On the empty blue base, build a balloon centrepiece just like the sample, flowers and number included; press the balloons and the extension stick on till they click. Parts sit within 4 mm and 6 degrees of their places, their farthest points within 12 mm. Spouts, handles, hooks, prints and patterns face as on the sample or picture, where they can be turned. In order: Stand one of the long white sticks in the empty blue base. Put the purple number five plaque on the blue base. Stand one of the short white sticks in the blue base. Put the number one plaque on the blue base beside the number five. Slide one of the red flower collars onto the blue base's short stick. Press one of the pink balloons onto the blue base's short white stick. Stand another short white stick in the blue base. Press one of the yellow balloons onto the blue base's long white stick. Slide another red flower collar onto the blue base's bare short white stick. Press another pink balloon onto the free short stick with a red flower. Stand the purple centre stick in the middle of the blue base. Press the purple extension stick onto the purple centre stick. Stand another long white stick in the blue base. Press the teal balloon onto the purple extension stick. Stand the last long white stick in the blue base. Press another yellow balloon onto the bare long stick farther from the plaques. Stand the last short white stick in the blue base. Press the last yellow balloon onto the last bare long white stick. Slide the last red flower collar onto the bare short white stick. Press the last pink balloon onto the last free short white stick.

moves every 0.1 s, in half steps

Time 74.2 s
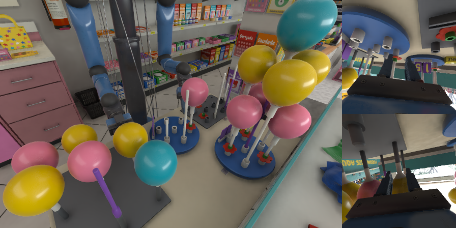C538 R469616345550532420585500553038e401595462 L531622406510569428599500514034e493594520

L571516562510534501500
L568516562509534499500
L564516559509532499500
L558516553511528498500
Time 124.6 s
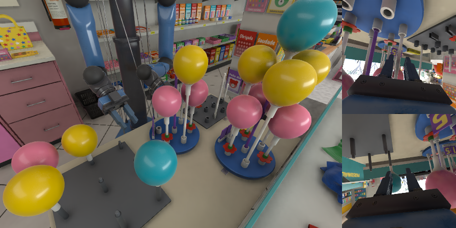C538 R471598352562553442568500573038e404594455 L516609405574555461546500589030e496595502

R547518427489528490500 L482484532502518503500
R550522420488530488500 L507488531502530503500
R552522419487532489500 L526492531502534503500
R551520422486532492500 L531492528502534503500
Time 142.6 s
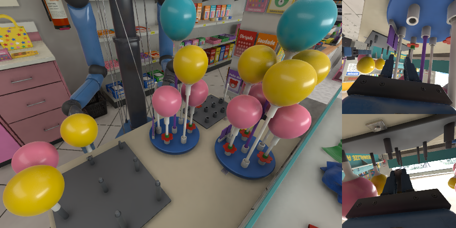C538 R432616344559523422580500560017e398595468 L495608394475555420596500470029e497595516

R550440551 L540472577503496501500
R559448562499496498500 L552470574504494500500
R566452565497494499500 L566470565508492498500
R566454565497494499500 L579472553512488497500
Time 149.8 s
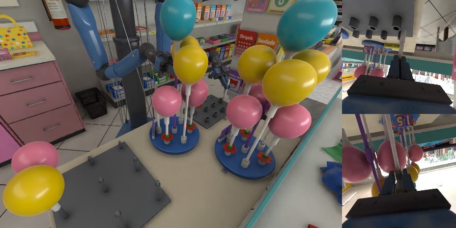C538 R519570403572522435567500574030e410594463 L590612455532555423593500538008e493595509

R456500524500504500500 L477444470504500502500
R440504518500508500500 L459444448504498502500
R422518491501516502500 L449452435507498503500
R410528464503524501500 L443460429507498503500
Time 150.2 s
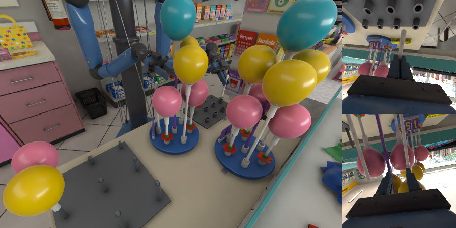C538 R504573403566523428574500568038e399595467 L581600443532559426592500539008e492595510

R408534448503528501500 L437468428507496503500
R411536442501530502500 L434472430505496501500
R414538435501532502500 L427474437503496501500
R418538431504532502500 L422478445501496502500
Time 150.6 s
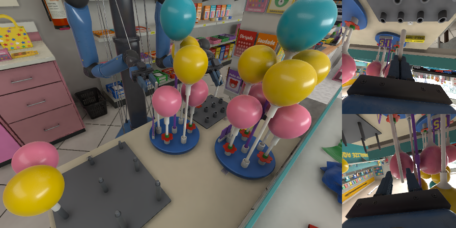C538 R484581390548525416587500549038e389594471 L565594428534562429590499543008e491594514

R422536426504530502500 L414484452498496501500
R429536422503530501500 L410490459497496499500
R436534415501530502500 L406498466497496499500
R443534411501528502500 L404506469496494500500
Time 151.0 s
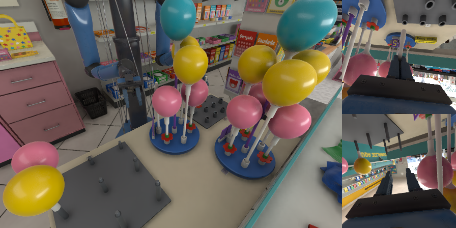C538 R469589371528527408596500529038e391594473 L545593419538561430588499547008e490594522

R447534408503528501500 L404518474495494499500
R448532407503528501500 L407526477496496498500
R449532409503528501500 L408532479497498499500
R449532409503528501500 L409534478496496500500
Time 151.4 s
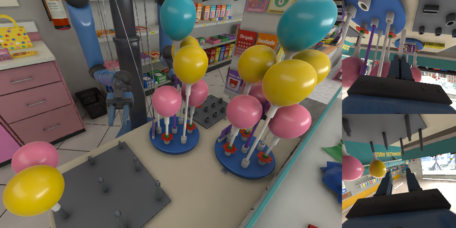C538 R457596351508529405600500508038e399595466 L524599413541558430586500550008e496592529

R448532407503528501500 L411534470496496498500
R448534407503528501500 L415532460496496498500
R449534409503526501500 L426528456497496499500
R448534410503526498500 L441522456497496499500
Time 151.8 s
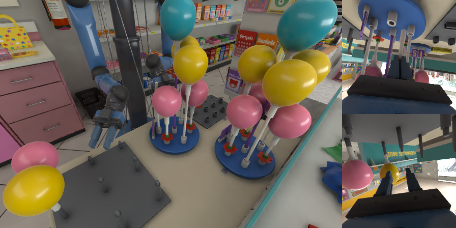C538 R445604331488531406599500487038e407594454 L507605404545555430584499553008e502594522

R448536410503528498500 L457516463
R450536414503528501500 L472510473498498501500
R454534420503524501500 L487504487
R459530429502522499500 L496502498
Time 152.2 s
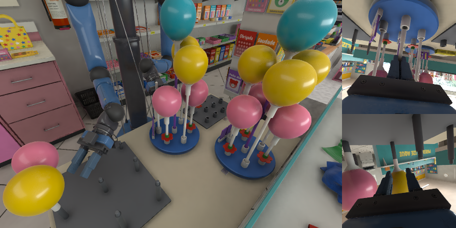C538 R434613312470532410595500468038e414588437 L501607399546554430584500555008e500595514

R468522444500516500500
R479516461500510500500
R489508481502506499500 L500498500
hold
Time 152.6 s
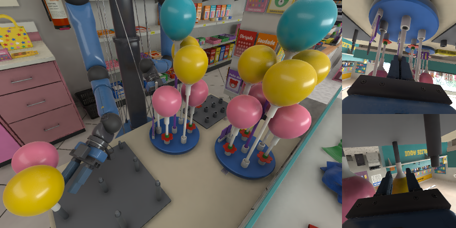C538 R430616305463532413592500461038e417584427 L501607399546554430584500555008e500595514

hold
hold
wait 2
R502502499
hold
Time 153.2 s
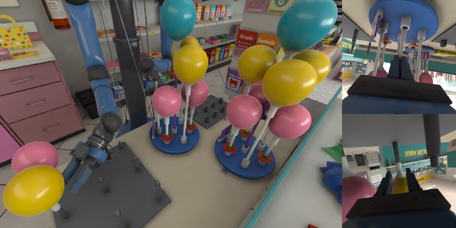C538 R430616305463533413592500461038e418583427 L501607399546554430584500555008e500595514

hold
R500498500
hold
R498500497
R493504485 L500502500499500498500
R488510472 L502504499
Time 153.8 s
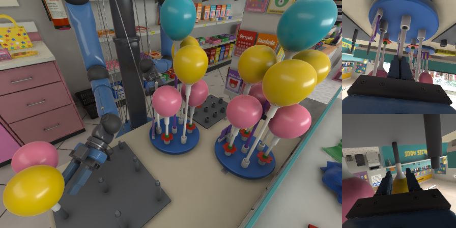C538 R430616304463533413592500461038e418583426 L501608399546554429584500555008e500595514

R484514463 L502504499499500498500
R481514460 L501506502
R485512467 L500510500
R488508477 L500516500
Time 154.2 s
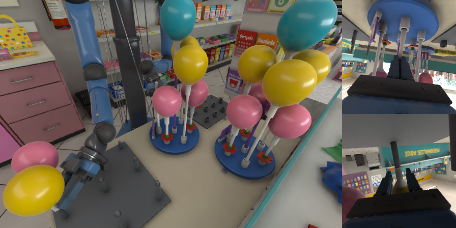C538 R426619295463533413592500461038e419577418 L502609399546553429584500555008e500595515

R494504487 L501524502
L501534502
L502534499
L503530501503500501500
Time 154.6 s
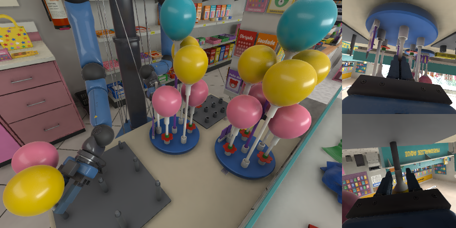C538 R426620294463533413592500461038e419576415 L502616399546553429584500555008e501595516

L503520501
L501518502503500501500
L500512500503500501500
L500506500503500501500
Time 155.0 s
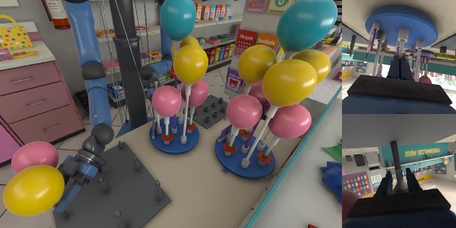C538 R425620294463533413592500461038e419576415 L502616400547553429584500555008e501595516

L500504500
hold
hold
hold
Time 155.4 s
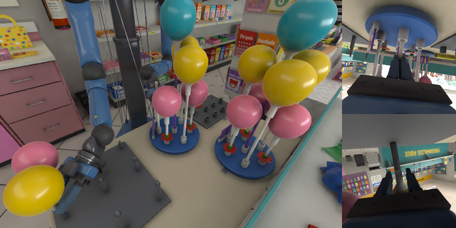C538 R426620294463533413592500461038e419576415 L502616399547553429584500555008e501595516

hold
L500500500500500500500
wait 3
R500498500500500500462 L500500500500500500522
hold
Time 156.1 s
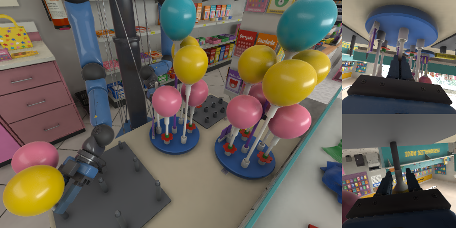C538 R426620294463533413592500461038e419576416 L502616399547553429584500555008e501595516

hold
hold
hold
hold
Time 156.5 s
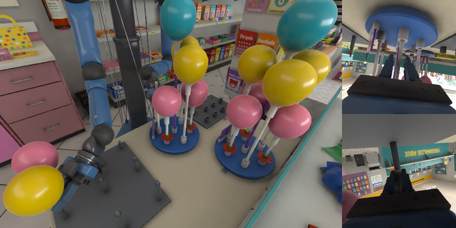C538 R426620294463533413592500461016e419576416 L502616399547553429584500555030e501595516

hold
hold
hold
R500482500 L492496514501500502504
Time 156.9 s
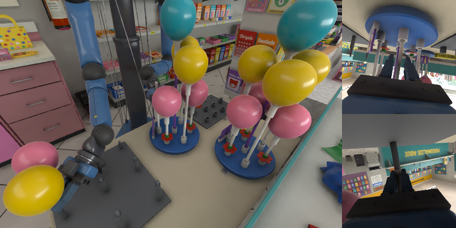C538 R426620294463533413592500461016e419576416 L502616399547553429584500555030e501595516

R501464502 L483492529
R510446513500498500500 L482490544
R521438527498496501500 L494492555500498500500
R537438545498490501500 L526504566504492502500
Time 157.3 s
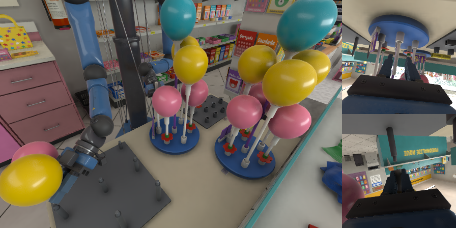C538 R428609297465533412593500463016e418580421 L499615409547554430583500555034e504594522

R548442560500486500500 L557516571505488504500
R556448569498486501500 L573522570505486504500
R558454572498484501500 L578524570505484504500
R558456572500484500500 L576524571504484502500
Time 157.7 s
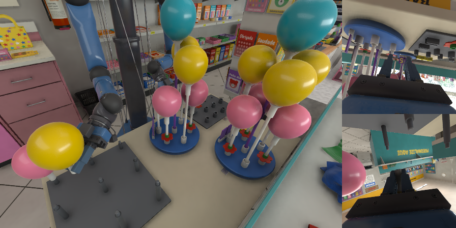C538 R440598312475532409597500474017e416587435 L514619424552558437577500564034e507590537

R558456572500484500500 L574524572504486502500
R556456573498484501500 L575524574505486504500
R556454573498484501500 L574522572505484504500
R558452572499486498500 L568520566505486504500
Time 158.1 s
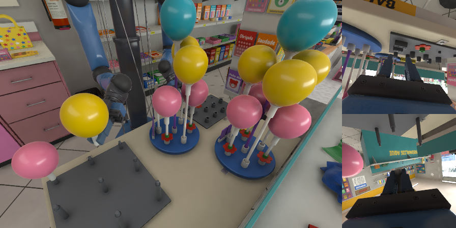C538 R453587328487532406599500487017e415591445 L530624441556562445570500572034e499583553

R558452572499486498500 L560520560504488502500
R557450571500484500500 L547514546503490501500
R556450569500484500500 L531510532503494501500
R558448568500486500500 L517504516501496502500
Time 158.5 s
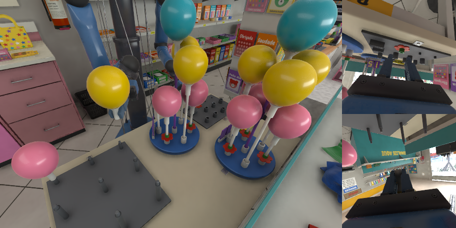C538 R464577343497532405600500497017e415592451 L540628451559564450565500576034e484580557

R559448567498486501500
R560452569498486501500
R559458574500486500500 L500500500
R558470580500484500500
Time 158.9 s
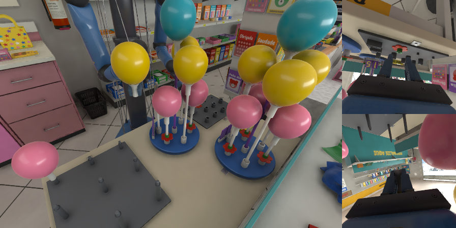C538 R478566361509532406600500510017e418592454 L541628452559564451564500577034e483580556

R556482581500486500500
R550492578500488500500
R544502569502488499500
R532506553502492499500
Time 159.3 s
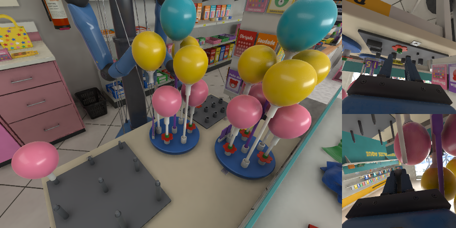C538 R489564378519532407598500520017e419592458 L541628452559564451564500577034e483580556

R521506534500494500500
R510504517 L500500500
hold
hold
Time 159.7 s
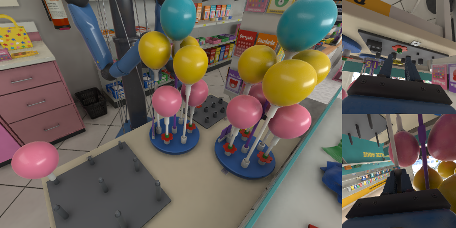C538 R492564383521532408597500523017e419592460 L541628452559564451564500577034e483580556

hold
hold
hold
R497498499
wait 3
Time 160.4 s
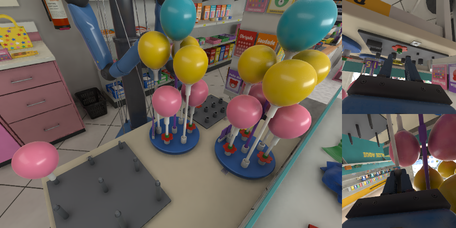C538 R492564383521532408597500523017e419592460 L541628452559564451564500577034e483580556

R501504502 L509508492
R501510502503500501500 L518518484
R500512500 L524524481
R500512500 L524526481
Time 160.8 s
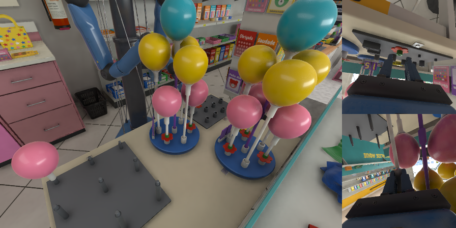C538 R492566383521533408597500523017e418592460 L545632449559564451564500577034e481582551

R500512500 L520522483
R500512500 L514516489
R500508500 L507508493
hold
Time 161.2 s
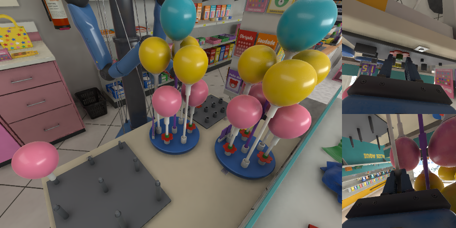C538 R492568383521533408597500522017e417593460 L548635447559564451564500577034e480584547

hold
hold
hold
R500508500
R499516498
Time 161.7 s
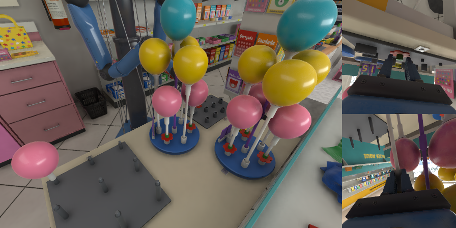C538 R492570383521533408597500522017e417593460 L548635446559564451564500577034e480584547

R500522496501500502500
R501526495504500502500
R502536496507500503500
R501544495510500505500
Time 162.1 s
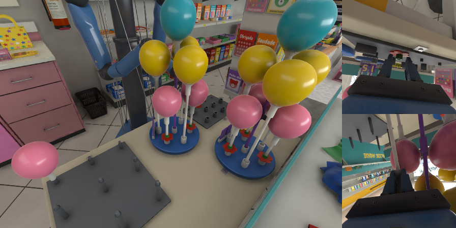C538 R492571383521532408597500522017e416593461 L548635447559564451564500577034e480584547

R500544493 L502502496
R502544492
hold
hold
R501532495509500504500
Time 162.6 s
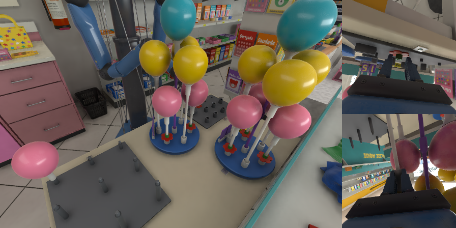C538 R492571383521532408597500522017e416593461 L548635447559564451564500577034e480584547

R500520496507500503500
R500510496504500502500
R501504497503500501500
R500502500
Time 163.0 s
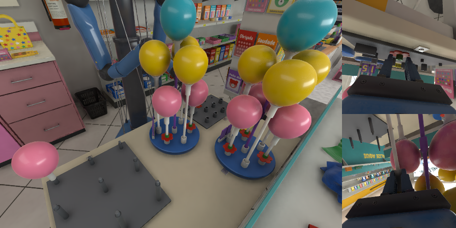C538 R492571383521533408597500522017e416593461 L548636446559564451564500577034e480585547

hold
hold
R500502500500500500510 L500500500500500500466
R500502500500500500505
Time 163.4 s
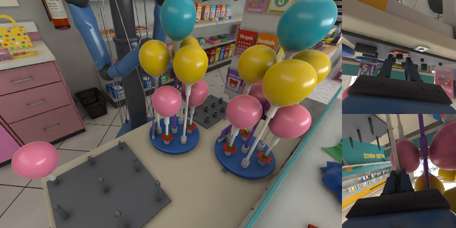C538 R492571383521532408597500522017e416593461 L548635446559564451564500577034e480584547

hold
hold
hold
hold
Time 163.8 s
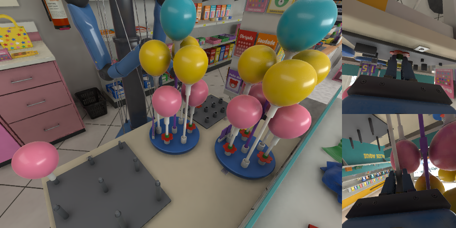C538 R492571383521533408597500522022e415593461 L548635446559564451564500577016e480584547

hold
hold
R500500500500500500516 L499484498
R499500503 L495464496
R496496516 L482452485500502500500
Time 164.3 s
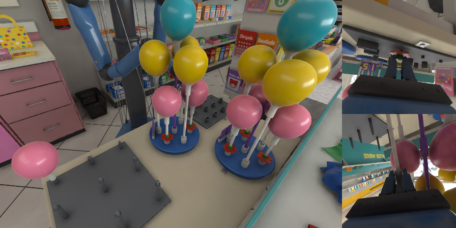C538 R492571383521533408597500522022e415593461 L548632446559564451564500577016e481584547

R491494531 L467446473
R483496541 L453446458500504500500
R471502541500498500500 L442448447500506500500
R449520517500494500500 L436450441500506500500
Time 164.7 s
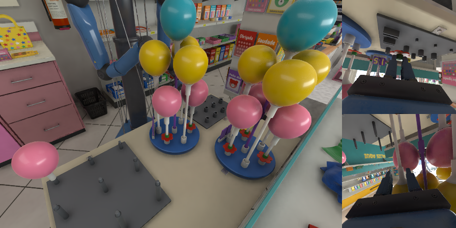C538 R488570391522533408597500523038e410594464 L538620437558564449566500575016e493587546

R429538487500492500500 L436450441500504500500
R420546469500492500500 L436448441500504500500
R421548462500490500500 L437448442500506500500
R424548460500490500500 L440446443500506500500
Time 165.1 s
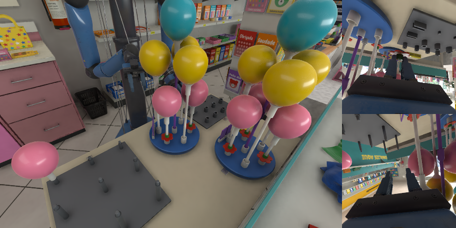C538 R471580386528533410595500530038e390595471 L523608424556564447569500573016e501592531

R427546458500492500500 L440446443500504500500
R430546451498492501500 L440450440500504500500
R432548446498492501500 L440458440500506500500
R434548442500492500500 L444474443500506500500
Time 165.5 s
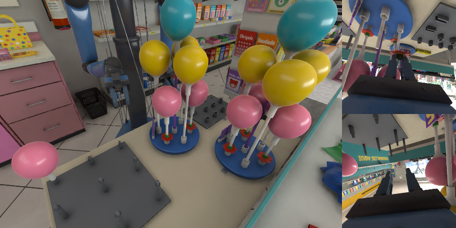C538 R456591375534533412593500537038e383592483 L510597411554564445571500570016e499595512

R438544437500494500500 L451494446
R440544436500494500500 L465506458501504502500
R440546436500494500500 L478510471
R439546439499496498500 L489506486
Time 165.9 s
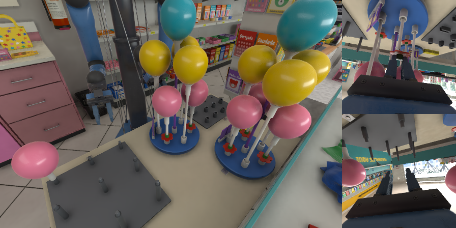C538 R442601360539533414591500541038e392593485 L502597401552565444573499568016e495595501

R436548445497496499500
R431552453497494499500 L500500500
R428554459497494499500
R427552465497494499500
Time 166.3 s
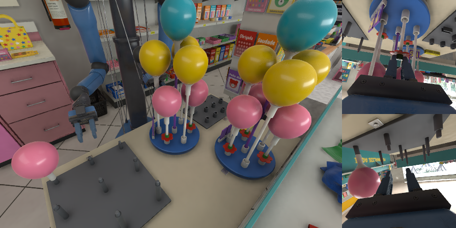C538 R427613349543530415589500545038e398594479 L501597401552565444573500568016e495595501

R425552466496494498500
R425546461495494499500
R425538457495494499500
R431526456495494499500
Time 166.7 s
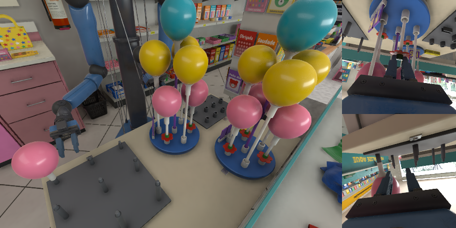C538 R410623340548526416587500549038e398595466 L501597401552565444573500568016e495595501

R438516456495494499500
R454508463496496498500
R469502472499496498500
R484500486
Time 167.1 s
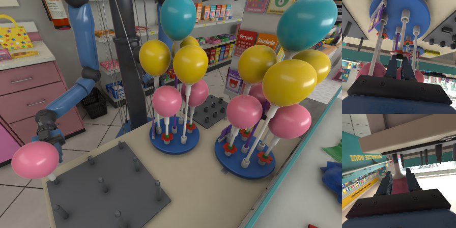C538 R399625331552523417585500553038e394594454 L501598401552565444573500568016e495595501

R495500496500500500500
hold
hold
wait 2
R501500502
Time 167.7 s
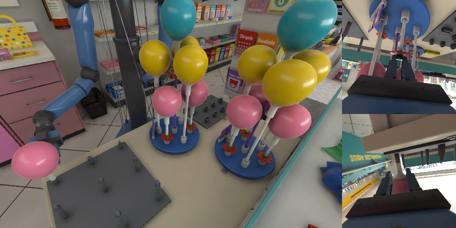C538 R398626331552523417585500553038e393594453 L501598401552565444573500568016e495595501

hold
hold
R500500500
hold
hold
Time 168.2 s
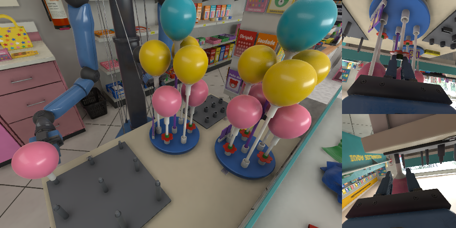C538 R398626331552523417585500553038e393594453 L501597401552565444573500568016e495595501

L500506500
L500510500
L500512500500502500500
L500512500
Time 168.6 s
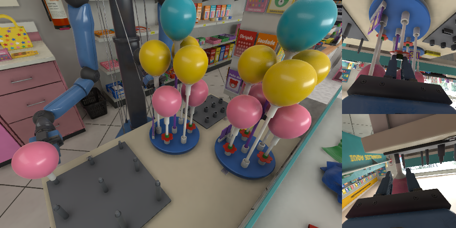C538 R398626331552523417585500553038e393594453 L501600401552565444574500568016e496595502

L501512502
L501512502
hold
hold
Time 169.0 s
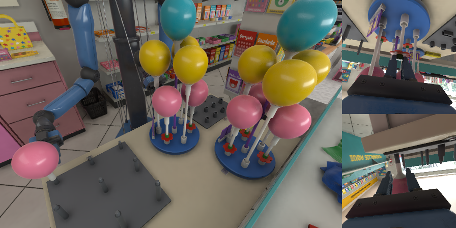C538 R398626331552523417585500553038e393594453 L501602401552565444574500568016e496595503

hold
R509502488 L500520500
R518506472 L500542500
R524508462 L500554500
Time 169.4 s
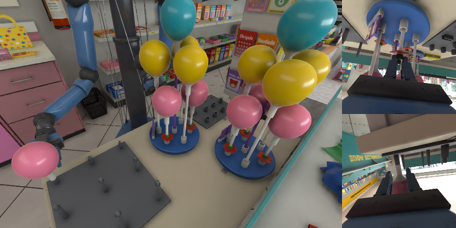C538 R401627327552523417585500553038e393593451 L501608401552564444574500568016e497595505

R524510459 L500560500
R520508467 L500562500
R514506477 L500556500
R507502489 L500542500
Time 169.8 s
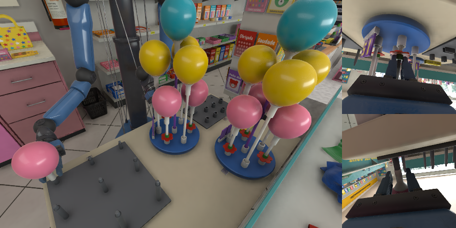C538 R405628320552523417585500553038e393592444 L501621400552564444574500568016e498595508

L498528501
L499514503
L500504500
R500500500
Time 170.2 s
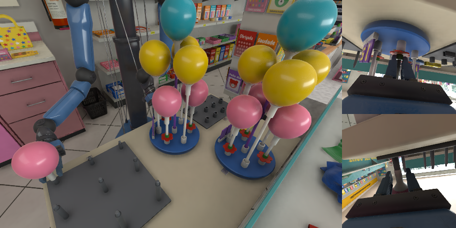C538 R405628320552523417585500553038e393592443 L501623401552564444574500568016e498595508

hold
R500500500500500500462 L500502500501500502518
hold
hold
hold
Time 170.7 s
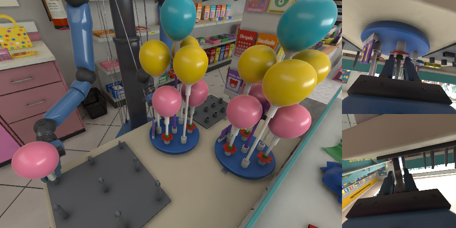C538 R405628320552523417585500553021e393592443 L501624401551565444574500568034e498595508

hold
hold
hold
hold
R500482500 L493492511500500500504
